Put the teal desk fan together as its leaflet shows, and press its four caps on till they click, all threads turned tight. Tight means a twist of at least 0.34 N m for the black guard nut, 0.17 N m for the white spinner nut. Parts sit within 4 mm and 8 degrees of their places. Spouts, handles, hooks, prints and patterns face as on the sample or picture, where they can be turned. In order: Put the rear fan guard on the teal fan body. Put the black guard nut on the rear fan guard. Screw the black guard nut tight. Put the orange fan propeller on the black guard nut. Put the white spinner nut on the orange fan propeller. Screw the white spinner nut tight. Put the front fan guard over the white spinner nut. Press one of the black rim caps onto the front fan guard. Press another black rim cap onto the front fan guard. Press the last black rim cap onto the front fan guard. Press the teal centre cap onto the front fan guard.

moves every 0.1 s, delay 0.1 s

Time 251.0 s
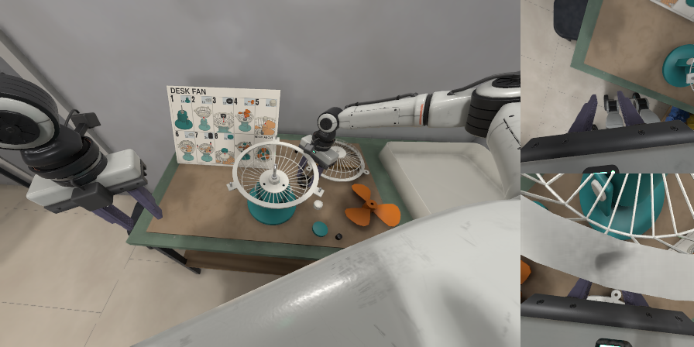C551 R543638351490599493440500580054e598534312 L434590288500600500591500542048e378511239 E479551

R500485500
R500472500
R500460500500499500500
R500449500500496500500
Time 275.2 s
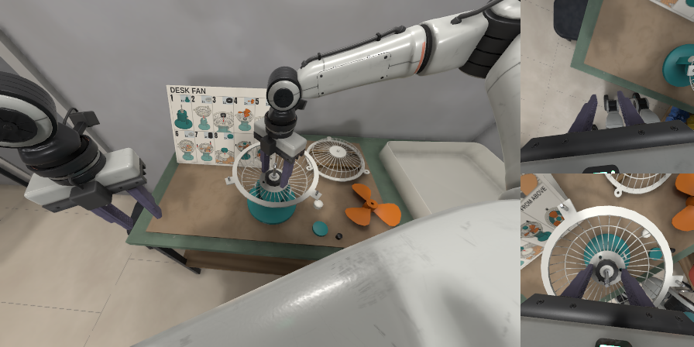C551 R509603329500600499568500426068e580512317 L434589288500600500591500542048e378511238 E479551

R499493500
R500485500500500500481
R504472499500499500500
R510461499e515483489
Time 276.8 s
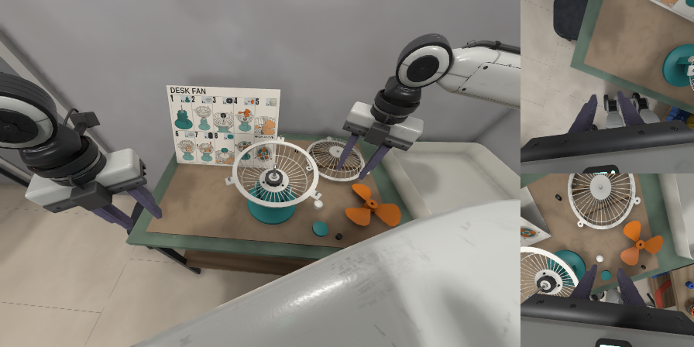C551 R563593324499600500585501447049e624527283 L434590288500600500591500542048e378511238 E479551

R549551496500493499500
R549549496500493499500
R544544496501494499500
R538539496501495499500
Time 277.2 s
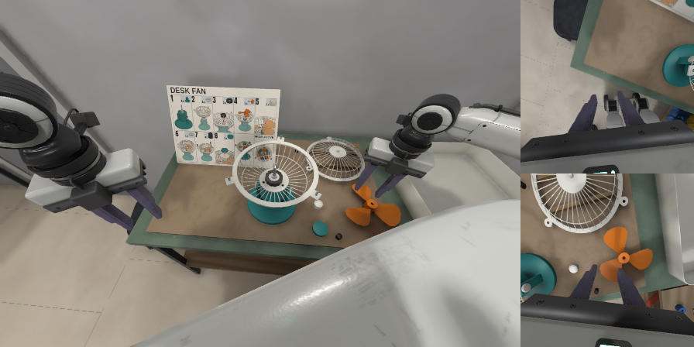C551 R584614322499600499590501456049e631539266 L434590288500600500591500542048e378511238 E479551

R527527498501496499500
R516516499
R507507500500499500500
hold
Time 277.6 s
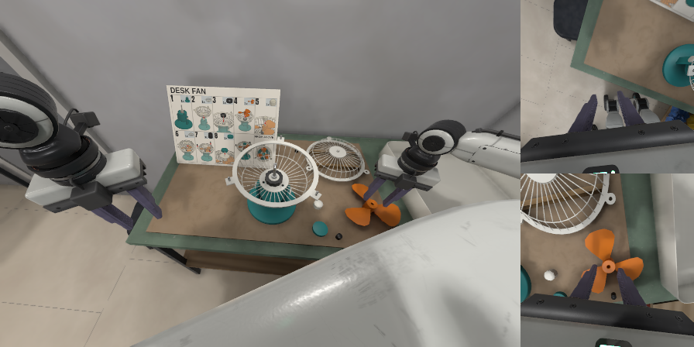C551 R595625321500600500592500460049e633541258 L434590288500600500591500542048e378511238 E479551

hold
hold
hold
R500503500500502499500
R501506500500503499500
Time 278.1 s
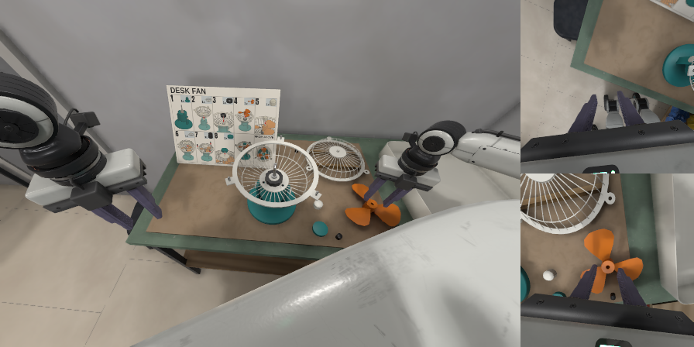C551 R595625321500600500592500460049e633541258 L434590288500600500591500542048e378511239 E479551

R501510500500504500500e500493505
R501513500500504500500e499490509
R500512500e500492506
R500508501e499495506
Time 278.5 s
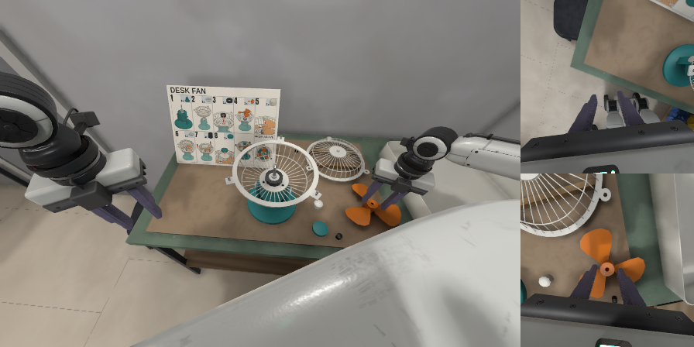C551 R595630321500600500589500455049e632538260 L434589288500600500591500542048e378511238 E479551

R500504500
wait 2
R500500500500500500460
R500500500500500500460
R500500500500500500460
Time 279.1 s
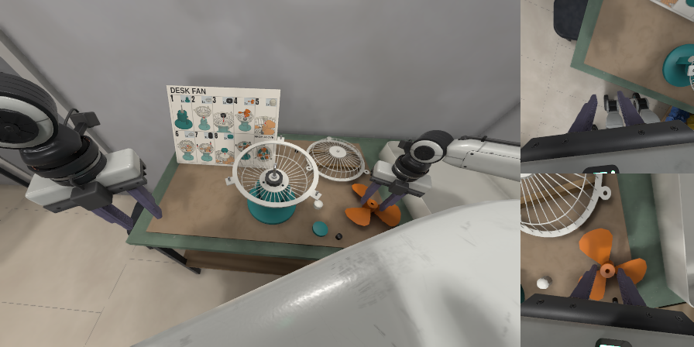C551 R595632321500600500589500455049e632537262 L434590288500600500591500542048e378511238 E479551

hold
R500500500500500500460
R500500500500500500490
R500500500500500500490
R500500500500500500490
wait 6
R500493500
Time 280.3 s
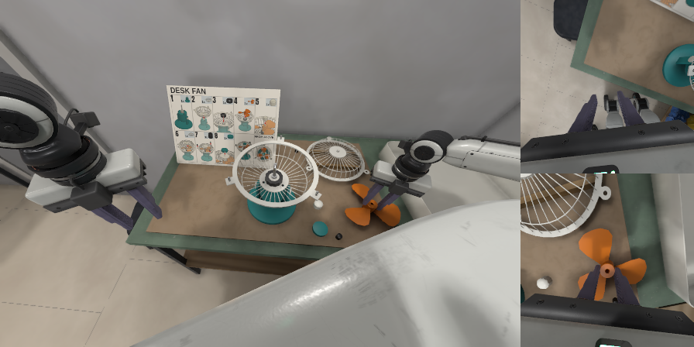C551 R595632321500600500589500455034e632537262 L434590288500600500591500542048e378511238 E479551

R500485500
R499472500
R497460500500501500500
R489450501
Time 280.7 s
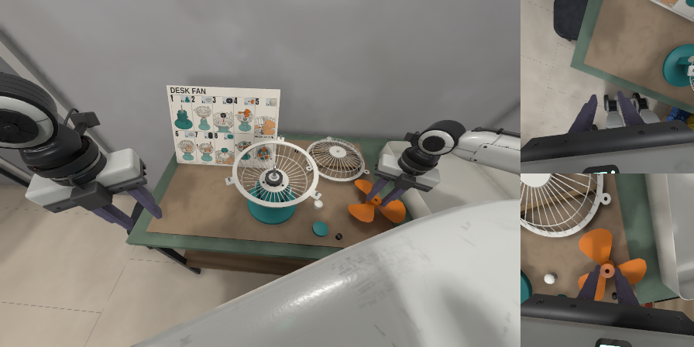C551 R595622321500600500589500455034e633537259 L434590288500600500591500542048e378511238 E479551

R478444502500502500500e498501509
R465441504499503500500e496498524
R456441505499504500500
R449442505499504500500
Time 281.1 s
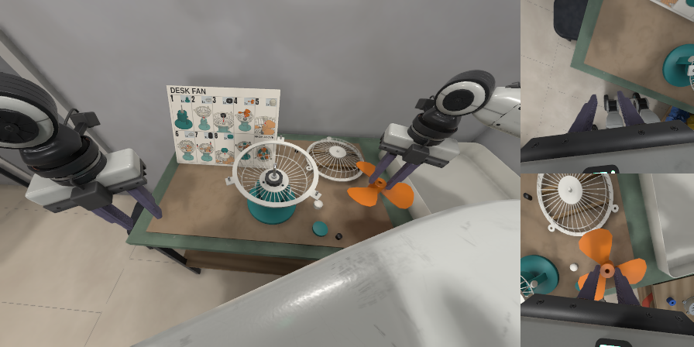C551 R583598322500600500587500451034e632537262 L434590288500600500591500542048e378511239 E479551

R446446505500504500500
R446457505500504500500
R446470504500504501500
R446483505500505501500
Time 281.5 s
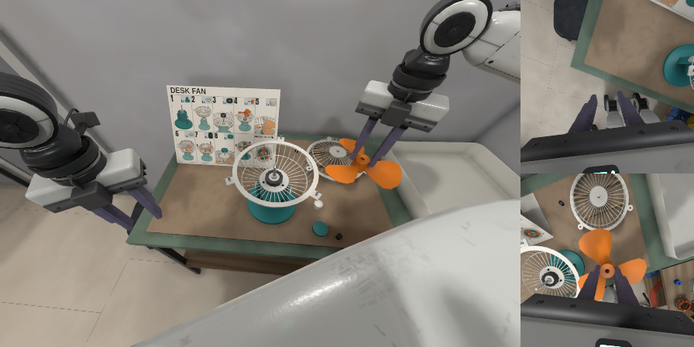C551 R561577324501600500584499446034e624528284 L434590288500600500591500542048e378511239 E479551

R446493505500505501500e466477538
R447499505500504501500e464478534
R447500505500504501500
R447501505500505501500
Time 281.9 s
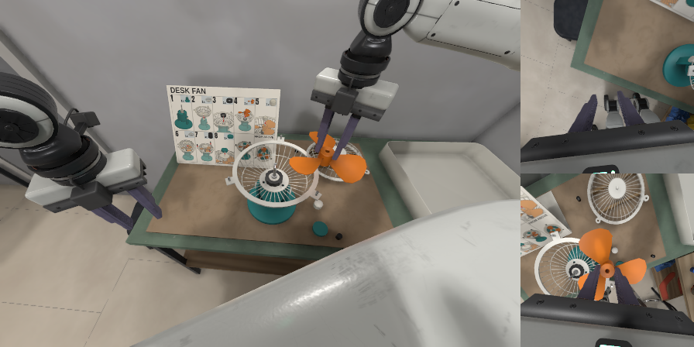C551 R537574326501600500580499441034e609517301 L434589288500600500591500542048e378511239 E479551

R447501506501505501500
R452503505501504501500
R460505504500503501500
R472508503500502501500
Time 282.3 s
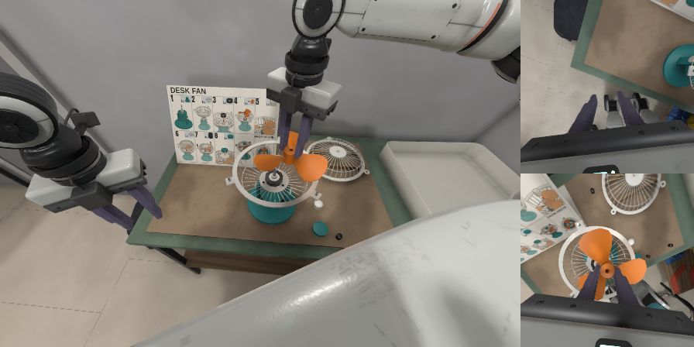C551 R515575328501600500576499435034e591513313 L434590288500600500591500542048e379511239 E479551

R483510502e485497505
R492507501e494498502
hold
hold
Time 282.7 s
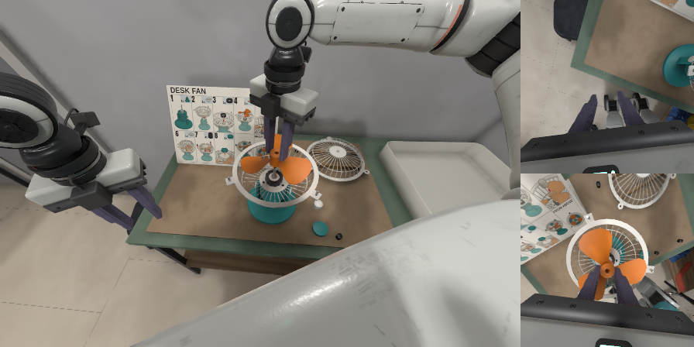C551 R509578329500600500575500434034e583512316 L434590288500600500591500542048e378511239 E479551

hold
hold
R500501500500501500500
R501502500
R501504500
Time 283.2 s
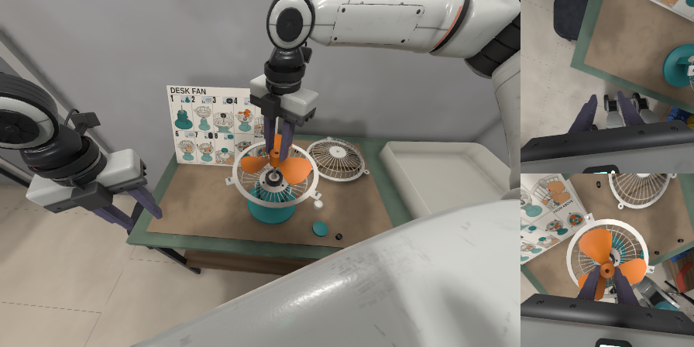C551 R509578329500600500575500434034e583512316 L434590288500600500591500542048e378511239 E479551

R500505500
R500505500
R501506501
R501505501
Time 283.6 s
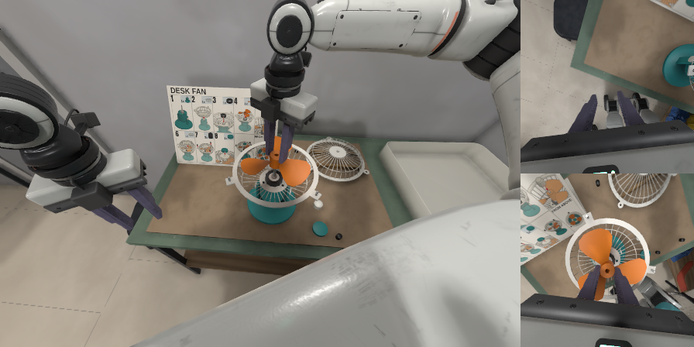C550 R509580329500600500575500434034e583513316 L434590288500600500591500542048e378511239 E479551

R501505501
R501506501
R501506501
R501505501
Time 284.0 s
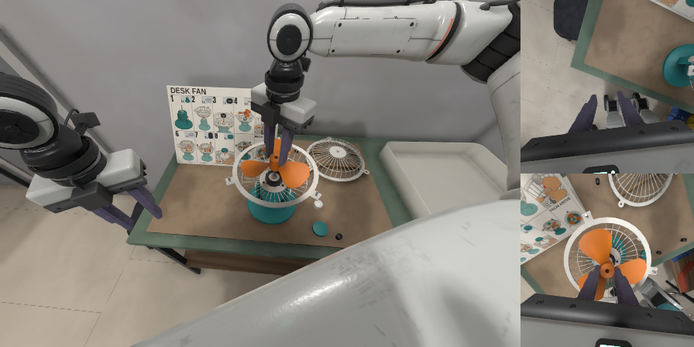C551 R509583329500600500575500434034e583514317 L434590288500600500591500542048e378511239 E479551

R501505501
R501506501
R501506501
R501505501
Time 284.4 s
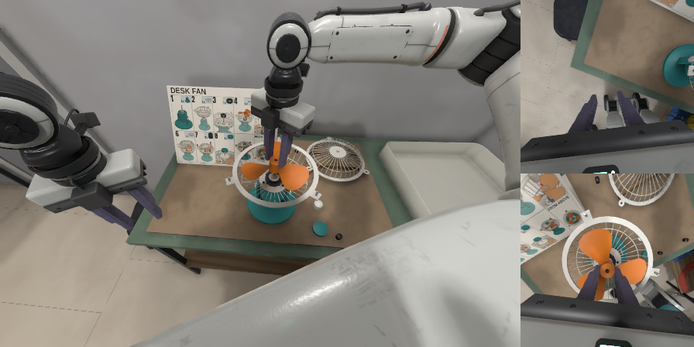C551 R509585329500600500575500434034e583515317 L434590288500600500591500542048e378511239 E479551

R501505501
R501505501
R501506501
R501506501
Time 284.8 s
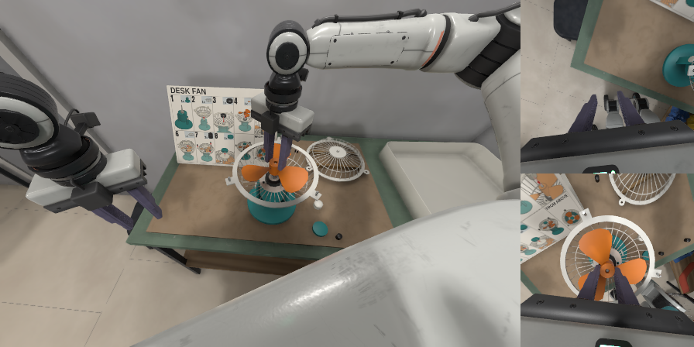C551 R509587329500600500575500434034e583516317 L434590288500600500591500542048e378511239 E479551

R501505501
R501505501
R501506501
R501506501
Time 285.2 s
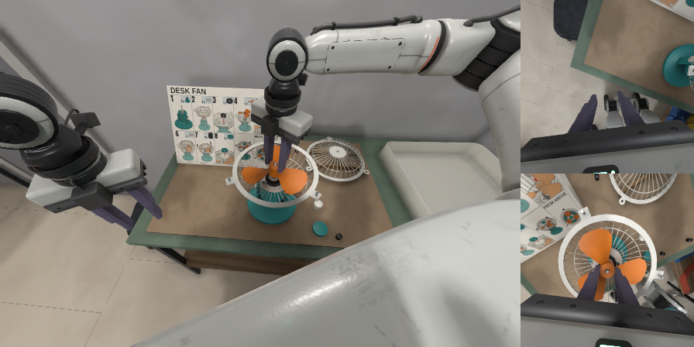C551 R509589329500600500575500434034e583517317 L434590288500600500591500542048e378511239 E479551

R501505501
R501505501
R501505501
hold
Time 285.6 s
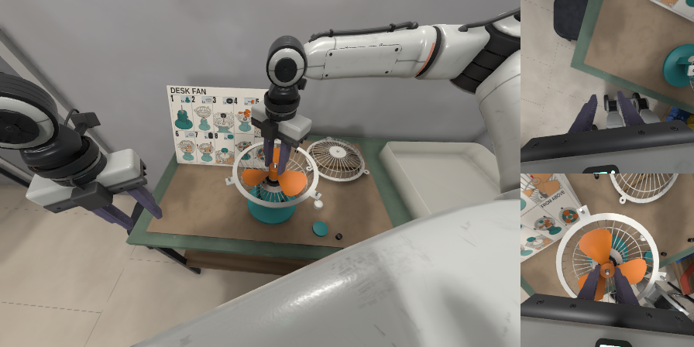C551 R509592329500600500575500434034e583518318 L434590288500600500591500542048e378511239 E479551

R501502501
hold
R500500500500500500500
R501500501
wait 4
R501500501500500499515
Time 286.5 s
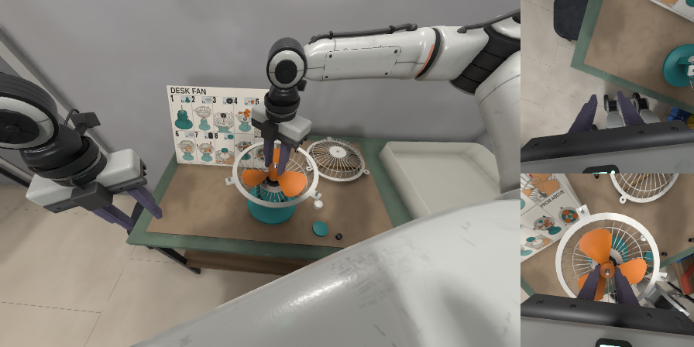C551 R509592329500600500575500434034e583519318 L434590288500600500591500542048e378511239 E479551

hold
hold
hold
hold
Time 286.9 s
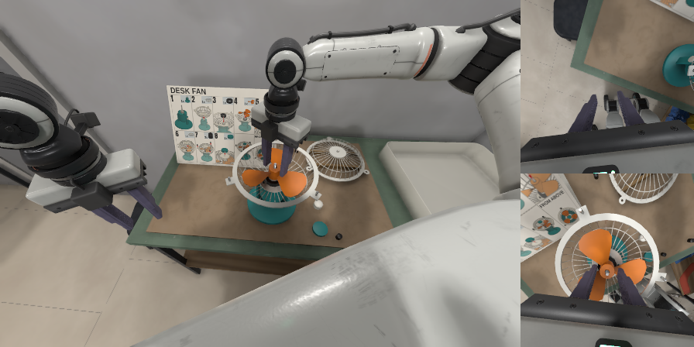C551 R509592329500600500575499434049e583519318 L434590288500600500591500542048e378511238 E479551

hold
R500499500
R501494500
R502487500501498500494
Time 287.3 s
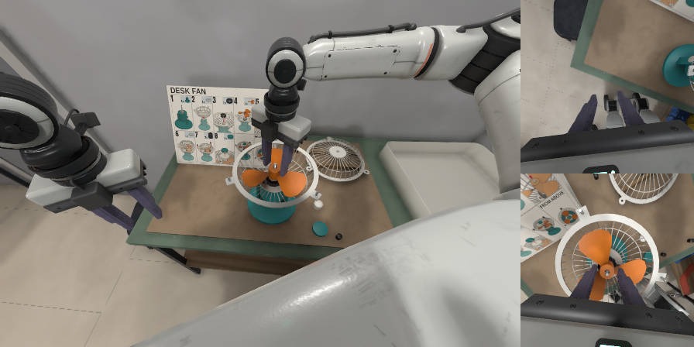C551 R509592329500600500575499434049e583518318 L434590288500600500591500542048e378511239 E479551

R508478499501491500500
R517474497501483499500
R528480496501472499500
R537490496501463499500
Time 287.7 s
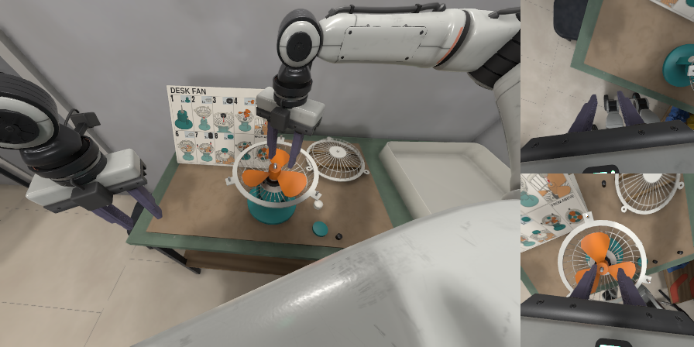C551 R514582328500600502586501449049e587516316 L434590288500600500591500542048e378511239 E479551

R542497496502458499500
R544500494502455499500e540508474
R544501494502454499500
R543502495502454499500
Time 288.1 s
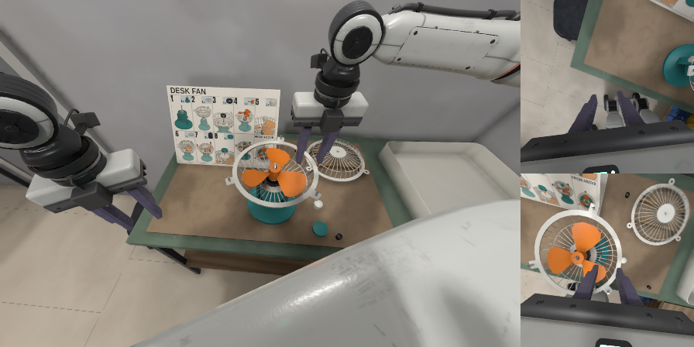C551 R530581326499600504600501502043e604519306 L434590288500600500591500542048e378511238 E479551

R539509495502454500500
R533518496502454501500
R523530497502454501500
R513539499502454501500
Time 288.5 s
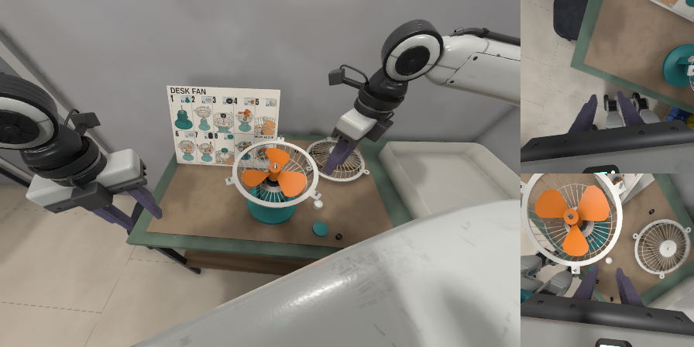C551 R548587324493600506570500571043e620527291 L434590288500600500591500542048e378511239 E479551

R505546500501457501500
R501549500501463501500
R500550500501472501500
R500549500501482501500
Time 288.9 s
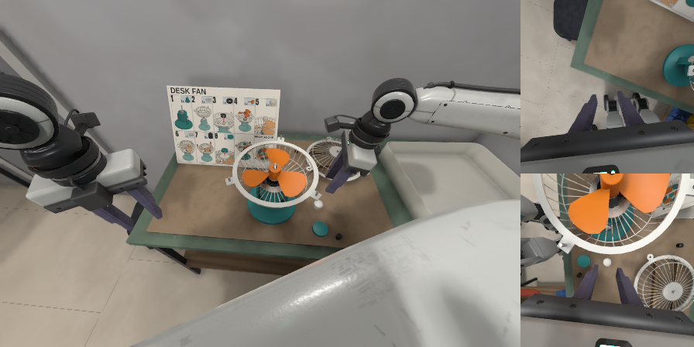C551 R551607324489599502518500598043e623531286 L434590288500600500591500542048e378511238 E479551

R500544500500491501500
R500538500e496502509
R500527500501500500500
R500515501
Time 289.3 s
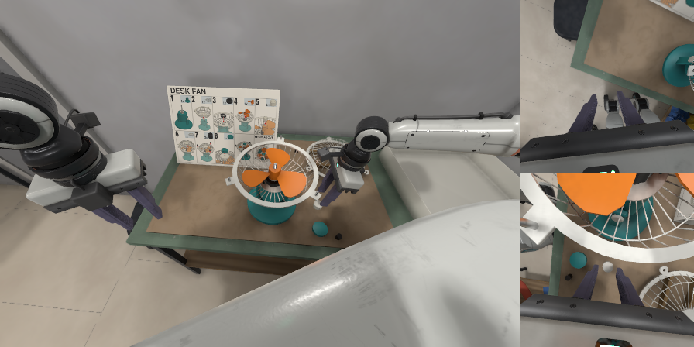C551 R551626324488599500505500600043e621534289 L434590288500600500591500542048e378511238 E479551

R500507500
R500502500
hold
hold
R501504501
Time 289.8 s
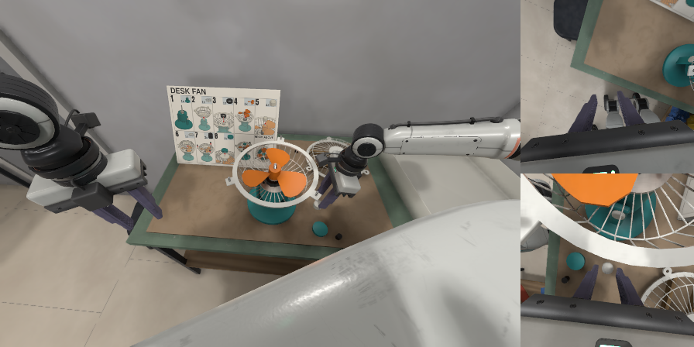C551 R551629324488599501506500600043e620534290 L434590288500600500591500542048e378511239 E479551

R501509501
R502516501
R502520501
R501517500
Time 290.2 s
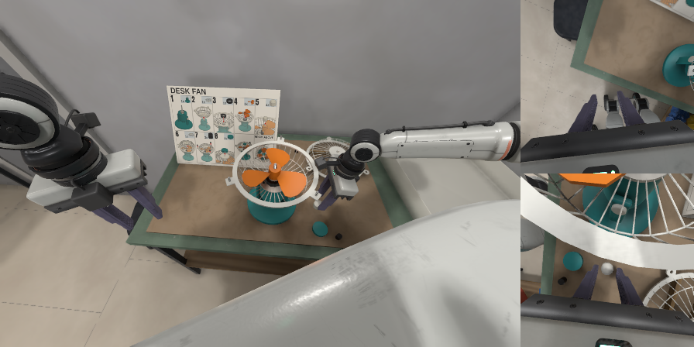C551 R551632324488599501506500600043e620535291 L434590288500600500591500542048e378511239 E479551

R500511500
R500505500
hold
hold
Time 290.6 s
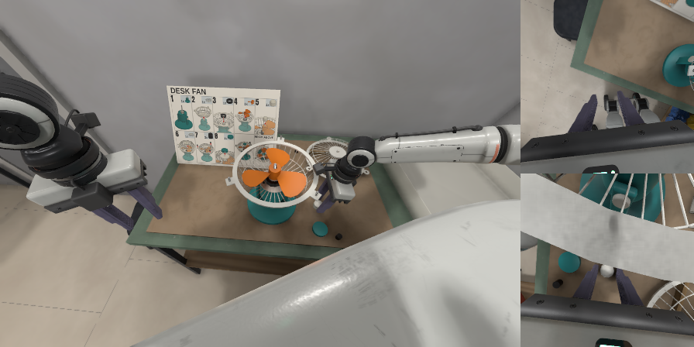C551 R551638324488599501506500600043e618536292 L434590288500600500591500542048e378511239 E479551

R500500500499500500460
R500500500499500500460
R500500500500500500460
hold
R500500500500500500461
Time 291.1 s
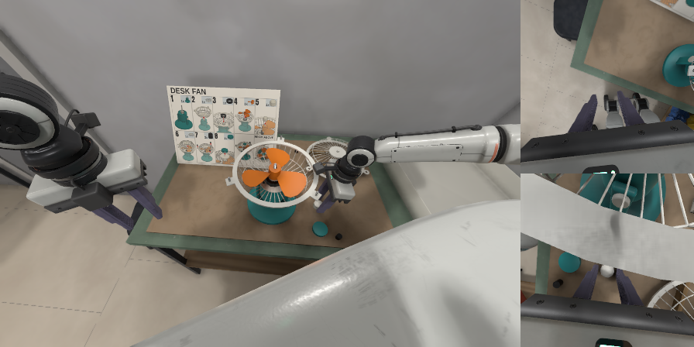C551 R551638324488599500506500600043e618536292 L434590288500600500591500542048e378511239 E479551

hold
hold
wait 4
R500494500
R500485500
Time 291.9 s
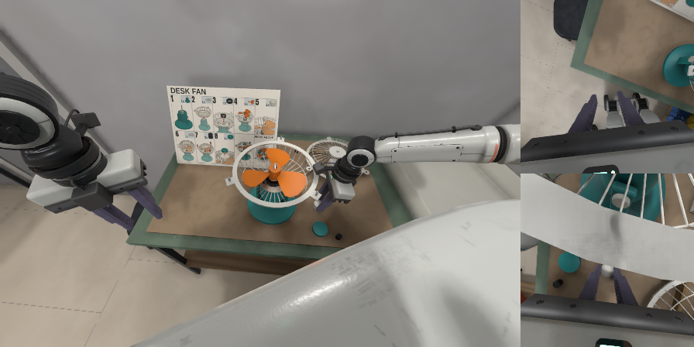C551 R551638324488599500506500600031e618536292 L434590288500600500591500542048e378511239 E479551

R500472500
R500460500500499500500
R500450500500494500500
R500444500500488500500
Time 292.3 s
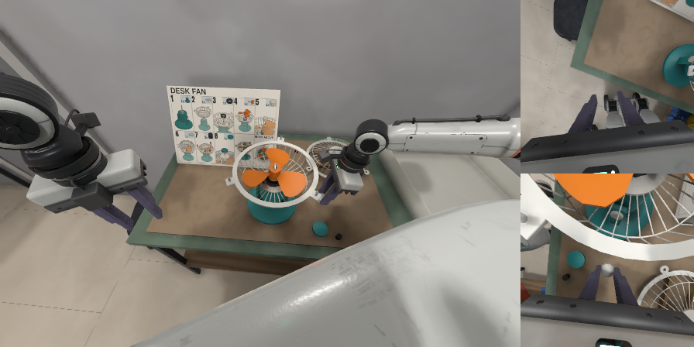C551 R551624324488599501504500600031e621534289 L434590288500600500591500542048e378511239 E479551

R500441500499478500500
R499441500499468499500
R497443500499460499500
R494447500499455500500e488486516
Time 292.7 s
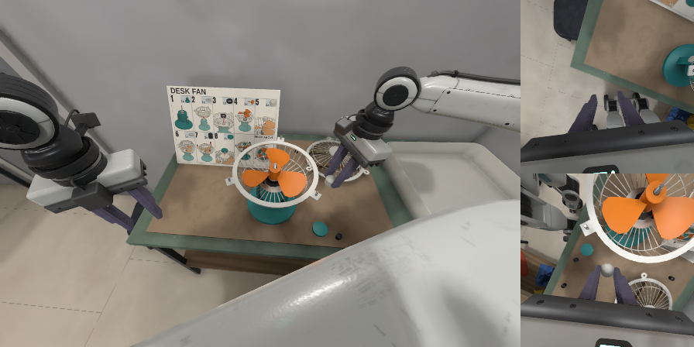C551 R551598324489599496467500594031e623531286 L434590288500600500591500542048e378511239 E479551

R487457501500453500500e482484523
R480469503500453500500e477485528
R473483503500453499500e472486531
R468493504500454500500e468487531
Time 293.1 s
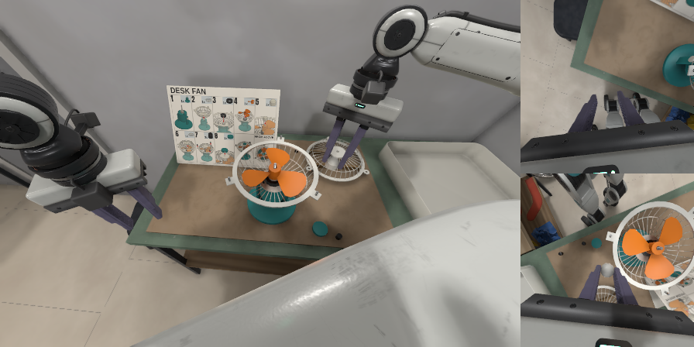C551 R545581325494599490414500551031e616525295 L434590288500600500591500542048e378511239 E479551

R466499504500454500500
R466500504500454500500
R467501504500454501500
R467500504500454501500e464496521
